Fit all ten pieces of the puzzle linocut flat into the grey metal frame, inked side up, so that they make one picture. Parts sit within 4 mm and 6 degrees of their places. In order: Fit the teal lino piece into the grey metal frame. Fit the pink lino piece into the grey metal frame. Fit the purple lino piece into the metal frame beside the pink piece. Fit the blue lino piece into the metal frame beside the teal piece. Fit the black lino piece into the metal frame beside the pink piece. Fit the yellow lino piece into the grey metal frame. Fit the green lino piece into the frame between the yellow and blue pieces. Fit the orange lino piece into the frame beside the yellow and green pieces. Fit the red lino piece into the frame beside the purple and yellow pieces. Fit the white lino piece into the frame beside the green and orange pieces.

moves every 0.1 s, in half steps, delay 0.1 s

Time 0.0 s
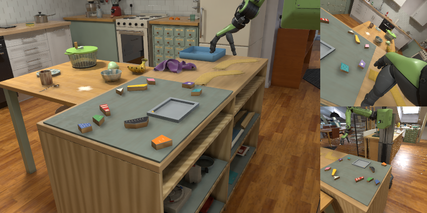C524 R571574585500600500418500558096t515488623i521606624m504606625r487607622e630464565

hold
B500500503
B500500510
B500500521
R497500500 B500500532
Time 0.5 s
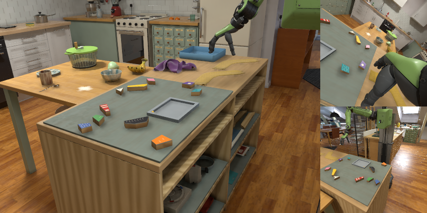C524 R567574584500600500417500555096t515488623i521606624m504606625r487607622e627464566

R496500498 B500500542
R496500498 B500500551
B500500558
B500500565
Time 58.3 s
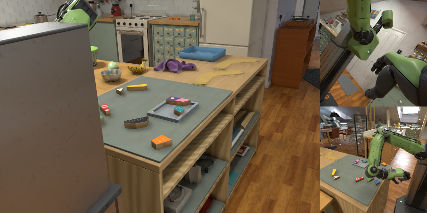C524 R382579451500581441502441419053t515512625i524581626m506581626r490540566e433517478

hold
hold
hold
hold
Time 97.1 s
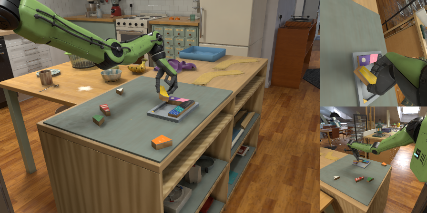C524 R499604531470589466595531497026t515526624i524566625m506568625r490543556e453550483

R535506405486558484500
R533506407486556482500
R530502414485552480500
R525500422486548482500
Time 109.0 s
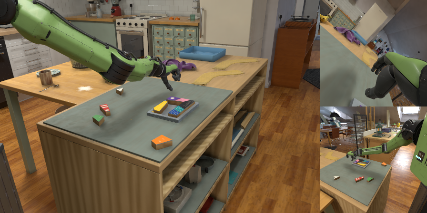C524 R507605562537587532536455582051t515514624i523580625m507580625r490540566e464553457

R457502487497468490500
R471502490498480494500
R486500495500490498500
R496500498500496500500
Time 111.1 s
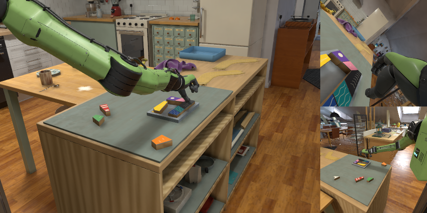C524 R527605522543585529535455582051t515514624i523580625m507580625r490540566e470551425

hold
R494496499499492496500
R486494499497484492500
R471490497494472489500
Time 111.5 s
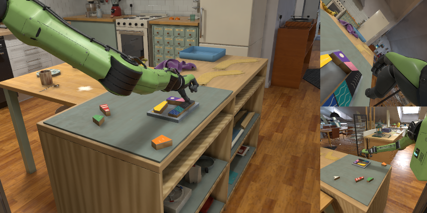C524 R526605522544585530529455585051t515514624i523580625m507580625r490540566e471549423

R457486496491460485500
R440486492491448481500
R430488492489444482500
R425488491489442484500
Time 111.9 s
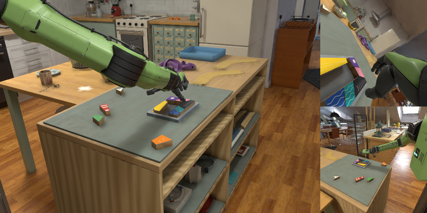C524 R514602521542581540491460591051t515514624i523580625m507580625r490540566e475540418

R425486489489440484500
R425484487489440484500
R427484487489442484500
R427484487489440484500
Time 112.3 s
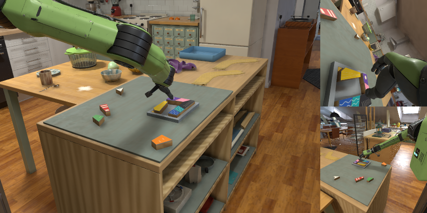C524 R497599519533580550448471580051t515514624i523580625m507580625r490540566e480527418

R424484485489440486500
R424482485490440488500
R427480487492440487500
R428482484492440487500
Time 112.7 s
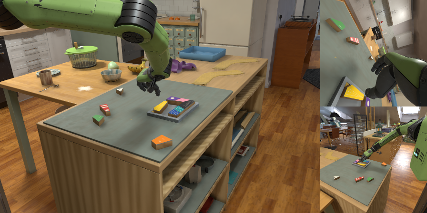C524 R481595517518581556415483551051t515514624i523580625m507580625r490540566e483513425

R428482482492438489500
R426480483492438491500
R428480484492440491500
R430480484493438493500
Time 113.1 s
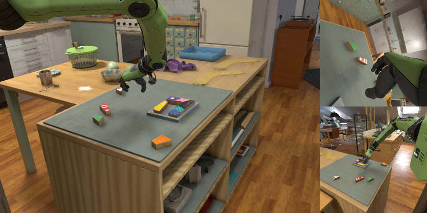C524 R464592513498583555401492508050t515514624i523580625m507580625r490540566e484499439

R430480482493438495500
R430480482493438497500
R432478482493438497500
R432478482493438497500
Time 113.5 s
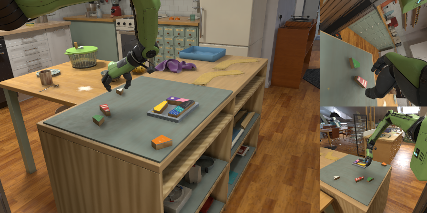C524 R448588509477586546407495462050t515514624i523580625m507580625r490540566e479488458

R434478481494440499500
R440480480492444501500
R446484479492450501500
R461488485494464503500
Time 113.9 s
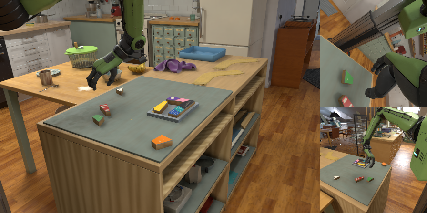C524 R434584504461588527431492428050t515514624i523580625m507580625r490540566e468480476

R476492490496478503500
R489496494498490502500
hold
hold
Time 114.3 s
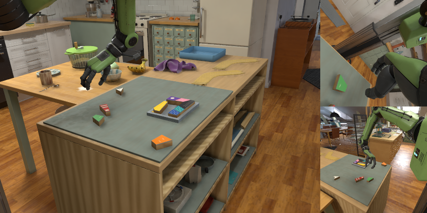C524 R431583503458588522439490421050t515514624i523580625m507580625r490540566e465478480

R500500500500500500500
hold
R500500500
hold
R502502500
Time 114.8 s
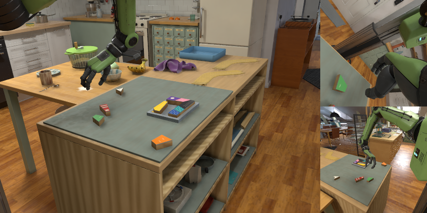C524 R431583503457588522439490421050t515514624i523580625m507580625r490540566e465478480

hold
R500500500
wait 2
R500504500
R500514500e500516500
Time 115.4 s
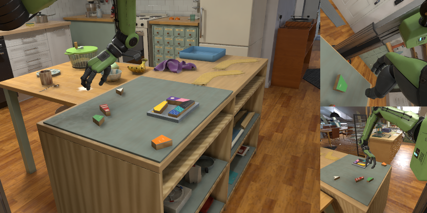C524 R431583503458588522439491421050t515514624i523580625m507580625r490540566e465479480

R500530500e500532500
R498544500e498542502
R498554502e499548504
R498552502e498546502
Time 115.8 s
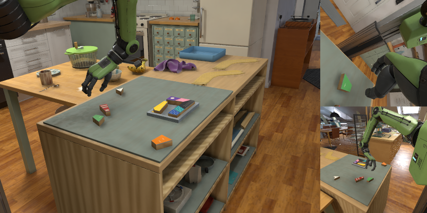C524 R431592502458588522439491421050t515514624i523580625m507580625r490540566e465487481

R498548502e500546502
R498544502e500544500
R498546502e500544500
R498544502e500544500
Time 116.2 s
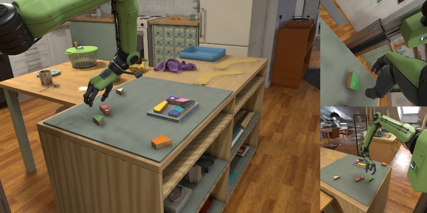C524 R431602502458588522439491421050t515514624i523580625m507580625r490540566e465497481

R498538502e500542498
R498524502e500530498
hold
hold
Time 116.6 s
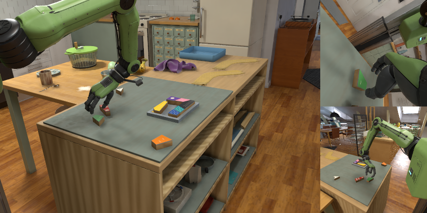C524 R431608503458588522439490421050t515514624i523580625m507580625r490540566e465503480

hold
hold
hold
B500500498
B500500494
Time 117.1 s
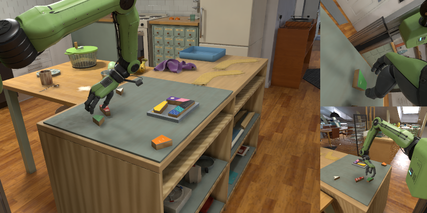C524 R431608503458588522439490421050t515514624i523580625m507580625r490540566e465503480

B500500491
hold
hold
hold
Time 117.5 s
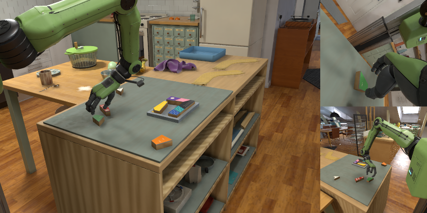C524 R432608501458588523438490422050t515514624i523580625m507580625r490540566e466503478

R496500503500498498500
R495498505501494496500
R493498505501494496500
R493500505501494496500
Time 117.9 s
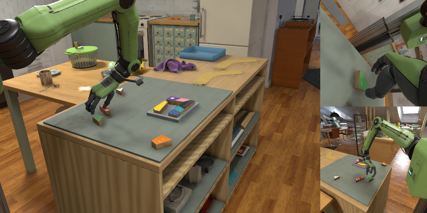C524 R431608502459589522440492420050t515514624i523580625m507580625r490540566e464502481

hold
hold
R500500500
hold
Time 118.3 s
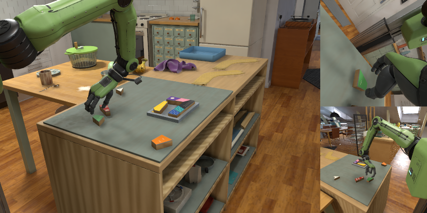C524 R431608503460589521441493419050t515514624i523580625m507580625r490540566e463502482

R498502500500500498500
R498512500501500496500
R500524500505500493500
R500536500508500490500
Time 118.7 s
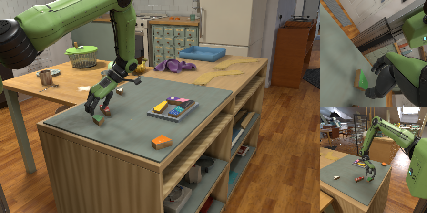C524 R431610503462590523441496419050t515514624i523580625m507580625r490540566e462503483

R498542498510500488500t500504500i500496500m500496500
R498536498508500488500t500505500m500495500
R498522500505500493500i500496500m500495500
R498510498t500504500i500496500m500495500
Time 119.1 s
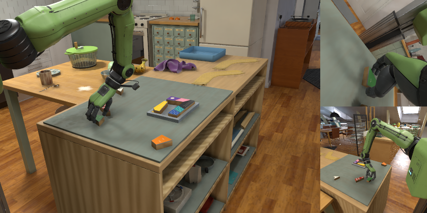C524 R431618503469591528441505419042t515518624i523576625m507575625r490540566e461505485

Rt500504500i500496500m500495500
R500500500500500500500m500495500
Rt500499500i500501500m500495500
Rm500495500
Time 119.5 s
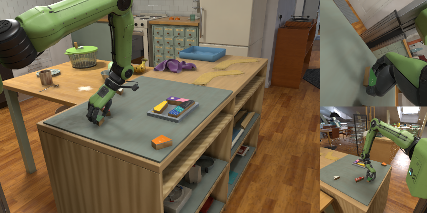C524 R431618502470591528441505419036t515520624i523574625m507569625r490540566e461505485

Rm500495500
Rt500505499i500499500m500499499
Rt500510499i500496500m500498499r500501498
Rt500508499i500497500m500499499r500500497
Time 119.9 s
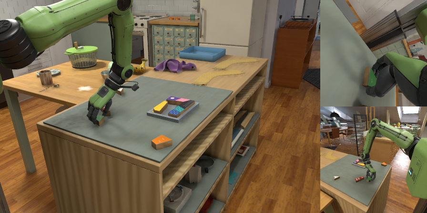C524 R431618503470591528441505419034t515521624i523573625m507567625r490540565e461505485

Rm499497499r500500497
Rt500507499i500497500m499496499r500500497
Rt501508498i500496499m500495498r500500497
Rr500500497
Rt501510498i499494499m500494498r500500497
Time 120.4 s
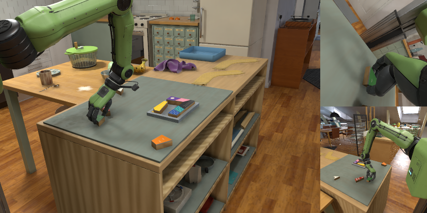C524 R431618503470591528441505419033t515522624i524573625m506567625r490540561e461505485

Rr500501497
Rt500511498
Rr500501498
Rt500512498r500501499
Rt501512498m500494498r500501499
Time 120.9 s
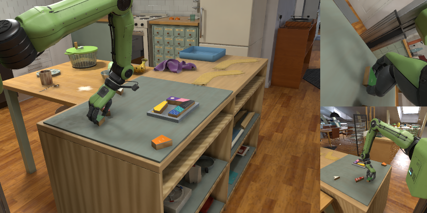C524 R431618503470591528441505419032t515522624i523572625m506567625r490542557e461505485

Rr500501499
Rt501512498
Ri500494499
Rt501513498
R500492500m499493498e498492500
R500480500e498478500
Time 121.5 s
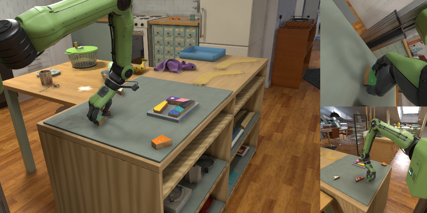C524 R431618503470591528441505419032t515522624i524572625m507567625r490543556e461504485

R500466500t501514497e498466500
R500454500e500456500
R500444500e500450498
R500446498e500452498
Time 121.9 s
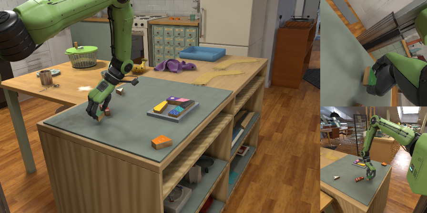C524 R431610503469591528441505419032t515522624i524572625m506567625r490543556e461495485

R500450498e500454500
R502452498e500456500
R502454498e500456500
R502456498e500458500
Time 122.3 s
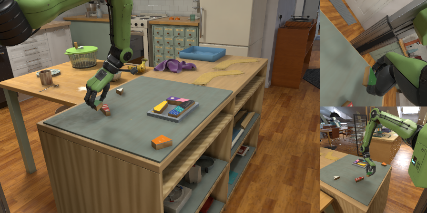C524 R431599503469591528441504419032t515522624i524572625m506567625r490543556e461485485

R502454498e500456500
R502454498e500456500
R500460498e498458502
R500474498e499468504
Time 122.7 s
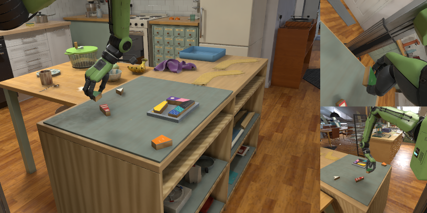C524 R431589503469591528441505419032t515522624i524572625m506567625r490543556e461475485

R500490498e498486502
R500498500
hold
hold
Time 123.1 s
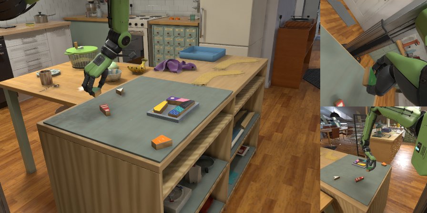C524 R431587502470591528441505419032t515522624i524572625m506567625r490543556e461474485

hold
R504500501502506500500
R513504504506516499500
R523508504510530498500
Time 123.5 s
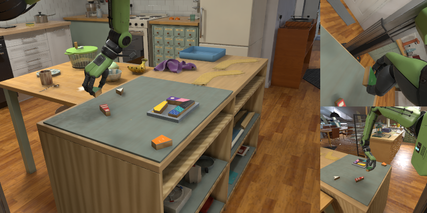C524 R432587503471591531437507423032t515522624i524572625m506567625r490543556e464474483

R532512506514542499500i499493499m500493498
R536512507515552501500
R538514509515558501500
R541514510516558501500
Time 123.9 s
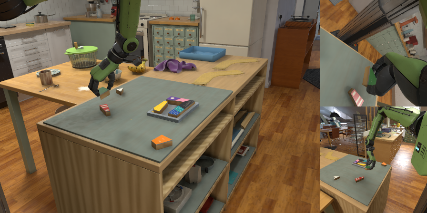C524 R441590505487586549413513452032t515522624i523572625m506567625r490543556e476480465

R540516508515558501500
R540514508515560503500
R541512510515560503500
R541512510513560504500
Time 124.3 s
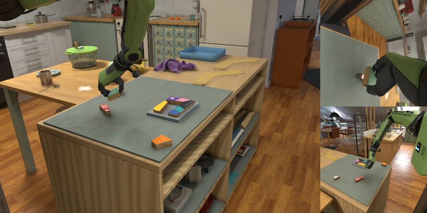C524 R451593508509580559401514496032t515522624i523572625m506567625r490543556e483491443

R542512508513558504500
R542512508513558506500
R543510510513560506500
R543510510511560506500
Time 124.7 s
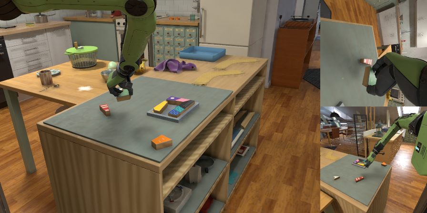C524 R461595509533576556409509541032t515522624i523572625m506567625r490543556e484505424

R543510510512560508500
R543510510512558508500
R544510508512558508500
R545510510510560510500
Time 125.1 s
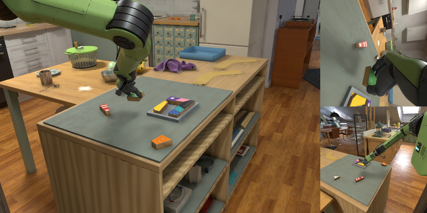C524 R472598511551574543436499577032t515522624i523572625m506567625r490543556e478523411

R545512512510560510500
R545512512508560509500
R543512514506558509500
R543512514504558511500
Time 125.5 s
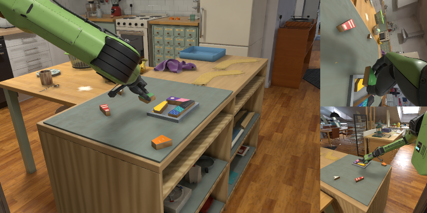C524 R482600512560577522477490597032t515522624i523572625m506567625r490543556e469541409

R543512514503560514500
R544510516501560514500
R544508516499560515500
R542508514495558515500
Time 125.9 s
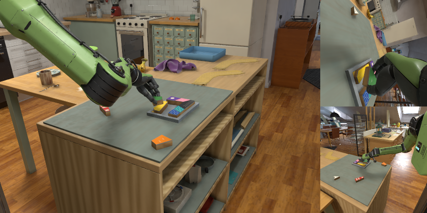C524 R491604513555584496523490597032t515522624i523572625m506567625r490543556e460556418

R537506511495554515500
R524500506496534509500
hold
Rt500513497
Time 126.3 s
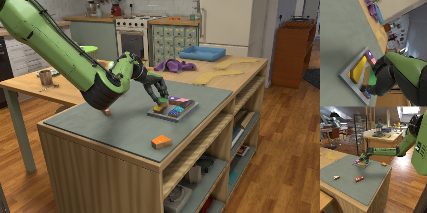C524 R495605514545587481547495588032t515522624i523572625m506567625r490543556e456561428

hold
hold
hold
R502500502
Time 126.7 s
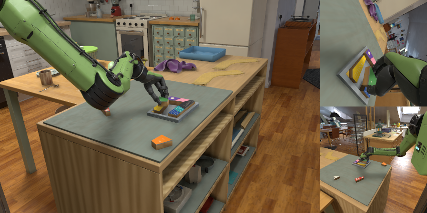C524 R495605514545587481547495588032t515522624i523572625m506567625r490543556e456561428

hold
R502498500
hold
hold
hold
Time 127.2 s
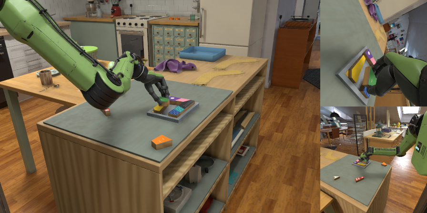C524 R496605514545587481547495588032t515522624i523572625m506567625r490543556e456561428

R509502502497520507500
R515502505494538513500
R512502508494534511500
R505500505495520507500
